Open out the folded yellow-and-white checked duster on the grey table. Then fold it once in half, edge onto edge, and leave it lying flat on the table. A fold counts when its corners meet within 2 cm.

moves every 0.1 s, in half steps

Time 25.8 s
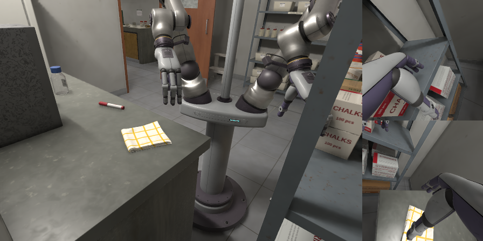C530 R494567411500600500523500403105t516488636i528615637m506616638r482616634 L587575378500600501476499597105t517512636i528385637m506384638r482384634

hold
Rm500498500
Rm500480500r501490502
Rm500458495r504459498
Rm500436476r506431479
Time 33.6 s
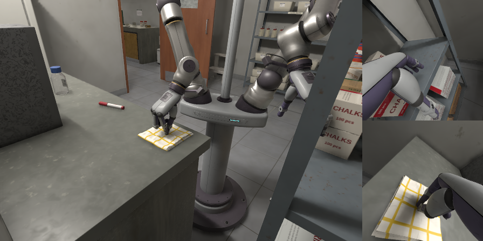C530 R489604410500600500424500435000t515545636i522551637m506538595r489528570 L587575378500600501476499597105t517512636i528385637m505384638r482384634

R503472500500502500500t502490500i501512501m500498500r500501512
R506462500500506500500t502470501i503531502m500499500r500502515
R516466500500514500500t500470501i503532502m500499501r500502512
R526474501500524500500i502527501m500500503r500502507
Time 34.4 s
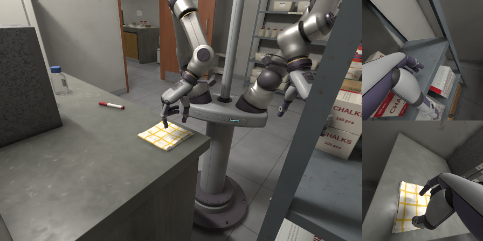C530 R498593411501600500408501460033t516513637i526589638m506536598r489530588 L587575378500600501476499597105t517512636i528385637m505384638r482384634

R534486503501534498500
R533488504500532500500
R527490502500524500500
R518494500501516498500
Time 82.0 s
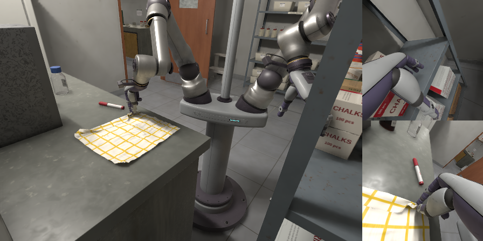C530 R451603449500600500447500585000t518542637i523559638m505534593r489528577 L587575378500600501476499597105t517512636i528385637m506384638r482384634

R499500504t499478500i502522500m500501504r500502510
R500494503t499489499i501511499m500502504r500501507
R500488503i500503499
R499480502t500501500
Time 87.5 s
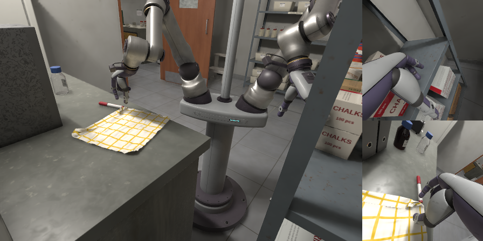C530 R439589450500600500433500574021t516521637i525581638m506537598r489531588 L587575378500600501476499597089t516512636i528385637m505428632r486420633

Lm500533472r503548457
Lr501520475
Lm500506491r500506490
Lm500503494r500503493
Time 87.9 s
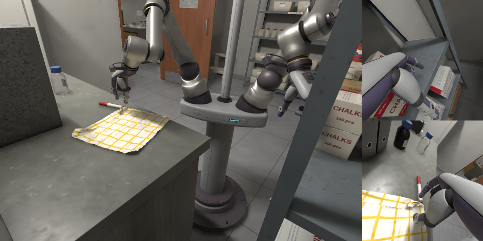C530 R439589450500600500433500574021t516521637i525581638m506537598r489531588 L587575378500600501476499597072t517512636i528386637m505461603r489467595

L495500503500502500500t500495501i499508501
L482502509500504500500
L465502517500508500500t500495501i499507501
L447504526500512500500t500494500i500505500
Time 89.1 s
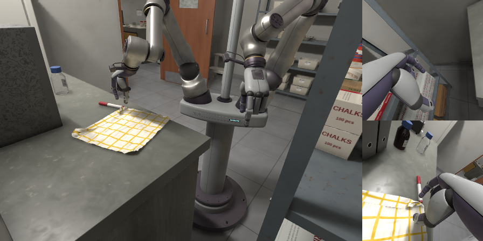C530 R439589450500600500433500574021t516521637i525581638m506537598r489531588 L554577394501600500503500600045t517495637i527404638m505463599r489470588

L435506531499516502500t500495500i500504500
L433506533502518501500t500495500i500504500
L433508533502516501500t500496500i500504500
L432510531500516500500t500496500i500504500
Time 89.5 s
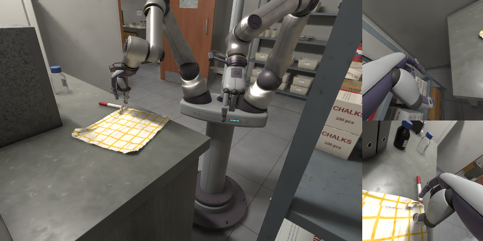C530 R439589450500600500433500574021t516521637i525581638m506537598r489531588 L539579401500600500515500599037t517489637i526409638m505463599r489470588

L433512533500516500500t500496500i500505500
L435514534500516500500t500496500i500505500
L436516532499514502500t500497500i500505500
L433518533500514503500t500497500i500505500
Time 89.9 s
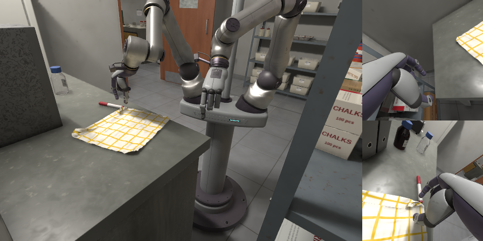C530 R439589450500600500433500574021t516521637i525581638m506537598r489531588 L525582408501600500527500596029t517485637i526414638m505463599r489470588

L435516534502516501500t500497500i500505500
L435516534500516500500t500496500i500506500
L436516532500516500500t500496500i500506500
L436516532500514500500t500496500i500506500
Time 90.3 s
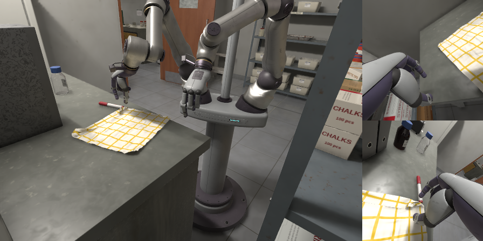C530 R439589450500600500433500574021t516521637i525581638m506537598r489531588 L510586416501600500538500592022t517481637i525421638m506463599r489470588

L436516532502514501500t500496500i500506500
L435518534500516503500t500496500i500506500
L436518532499516502500t500496500i500506500
L435516534500516500500t500495500i500506500
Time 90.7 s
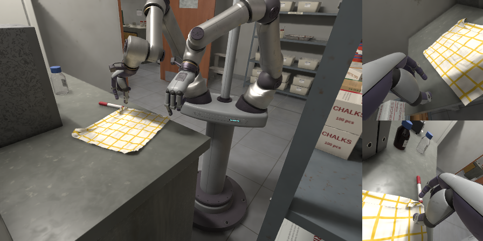C530 R439589450500600500433500574021t516521637i525581638m506537598r489531588 L496589423500600500549500587014t517476637i524429638m505463599r489470588

L436516532500514500500t500495500i500506500
L437518531500514500500t500495500i500506500
L448520527502512501500t500495500i500506500
L467522517500508503500t499495500i499506500
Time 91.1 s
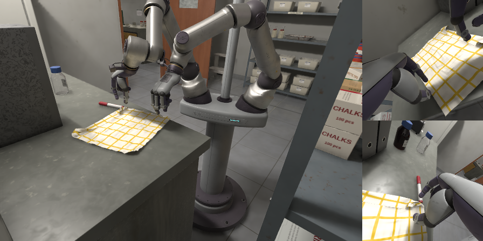C530 R439589450500600500433500574021t516521637i525581638m505537598r489531588 L483593430501600500557499582004t517471637i524436638m505463599r489470588

L481524510t499495500i499506500
L492530504500502500500t500495500i500506500
L498530499t500495500i499505500
L501530498t500494500
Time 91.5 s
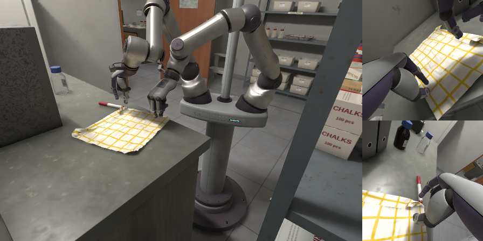C530 R439589450500600500433500574021t516521637i525581638m506537598r489531588 L480599431500600500559500581000t517465637i523443639m506463599r489470588

L500526500t500494500
L500520500t500494500
L500516500t500493500
L500512500t499493499
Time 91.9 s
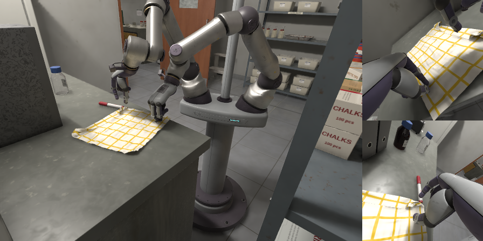C530 R439589450500600500433500574021t516521637i525581638m505537598r489531588 L481604431500600500559500581000t517461638i523445638m505463599r489470588

Li500501500
Lt499494498i500504499m500502497r500500498
L500500500m500502495r500501496
Lr500501495
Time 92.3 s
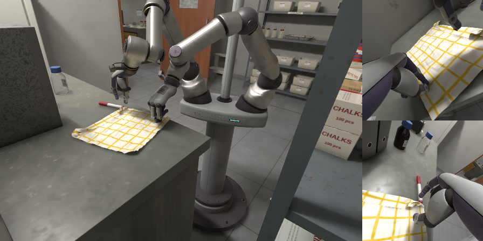C530 R439589450500600500433500574021t516521637i525581638m506537598r489531588 L481605431500600500559500581000t518458637i523446638m505463598r489470586

Li500503499m500502495r500501495
Lm500502495r500501495
L500502500m500502495r500501496
L500506500m500502495
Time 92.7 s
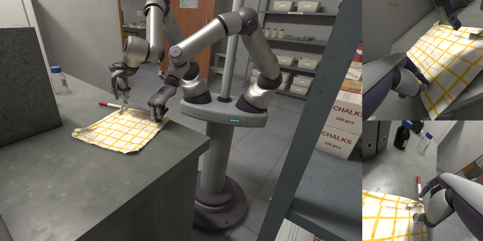C530 R439589450500600500433500574021t516521637i525581638m505537598r489531588 L480605431500600500559500581000t518458637i523446638m506463596r489471580

Lm500502495r500500498
Lt501483494i499517493r500500499
Lt503469486i498531482m500502495r500500498
Lt505458477i497540472m500502495r500500496
L501504498t506458477i497539472m500502495r500501495
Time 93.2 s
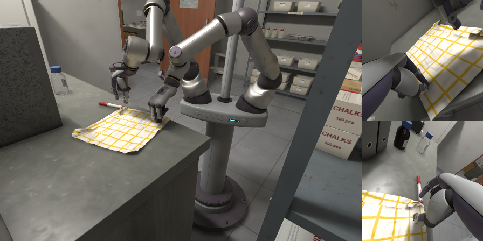C530 R439589450500600500433500574021t516521637i525581638m505537598r489531588 L480605431500600500559500581000t516456637i522449637m506464593r489471577

Lm500502495r500501495
L503502497r500500495
L506502490500504500500m500502495
L512502479500508500500r500500498
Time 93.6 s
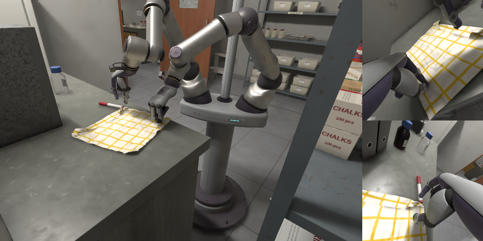C530 R439589450500600500433500574021t516521637i525581638m505537598r489531588 L481606430500600500560500580000t514455636i522450636m505464592r489472571

L520502464500510500500
L526502454500514500500
L528502448500516500500
L531502445500516500500
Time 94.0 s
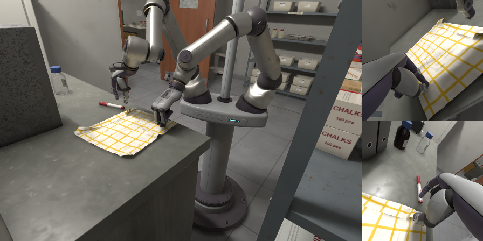C530 R439589450500600500433500574021t516521637i525581638m506537598r489531588 L486606421500600500567500574000t514455636i522450636m505464592r489472571

L531502445500518500500
L529502446500518500500
L529502446499516502500t508460478
L524502452499514502500
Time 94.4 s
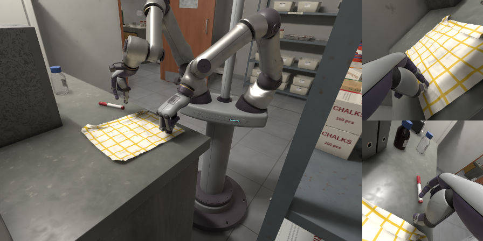C530 R439589450500600500433500574021t516521637i525581638m506537598r489531588 L492606409500600500576500565000t514455636i522450636m506464592r489472571

L518502466500510500500
L512502476500508500500
L506502490
hold
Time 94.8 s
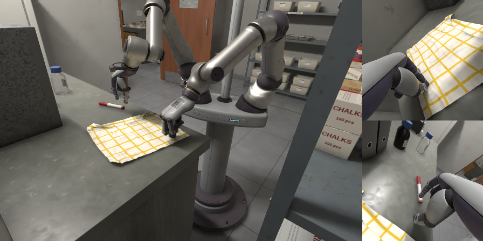C530 R439589450500600500433500574021t516521637i525581638m505537598r489531588 L495606404500600500580500560000t514455636i522450636m505464592r489472571

L500502500
Lm500502495
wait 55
R504502498
R522508492500502500500
R543516484502504501500
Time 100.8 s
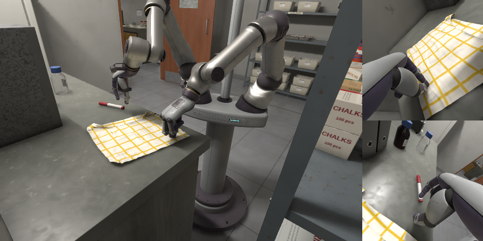C530 R441589449500600500433500575021t516521637i525581638m506537598r489531588 L495606404500600500580500560000t514455636i522450636m505464592r489472571

R561522478502506501500
R572526474501506498500
R572528474501508498500
R566530474500506500500
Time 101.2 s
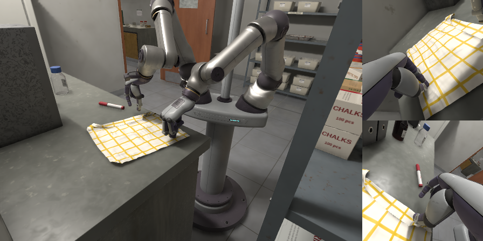C530 R456595444499600501437499578021t516521637i525581638m505537598r489531588 L495606404500600500580500560000t514455636i522450636m506464592r489472571

R544532485500504500500 Li497537473
R521536494
R503536500
R495528506498502499500
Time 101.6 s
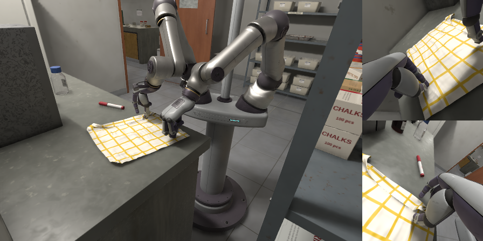C530 R462602442499600501439499579021t516521637i525581638m506537598r489531588 L495606404500600500580500560000t514455636i522450636m505464592r489472571

R489516517498504499500
R485506524500506500500
R482500527500506500500
R483500530500506500500
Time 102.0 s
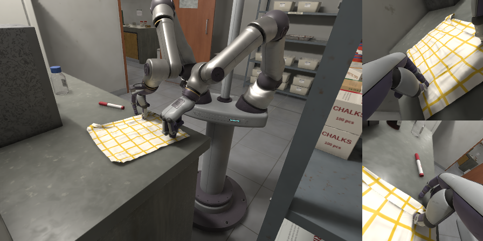C530 R459604447500600500442500581022t516520637i525581638m506537598r489531588 L495606404500600500580500560000t514455636i522450636m506464592r489472571

R483500530500506500500
R481500529500506500500
R481500529500508500500
R483500530502508501500
